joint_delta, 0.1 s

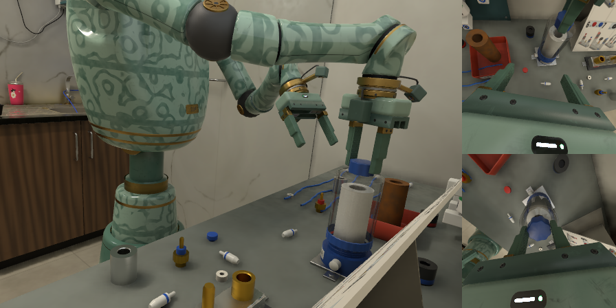R joints 69 5 -57 48 91 -117 -160, 579 -100 1009, -1 -1 -100, 80 -59 0, 44. L joints 28 16 -45 113 44 -92 -132, 470 19 1018, 57 -37 -73, -54 -84 0, 95. Torso joints 447. Base. Camera 596 -728 1144, -40 89 -23, 90 43 8

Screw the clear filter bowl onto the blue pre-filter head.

R495498499493490513490491 L500500500499500501499500
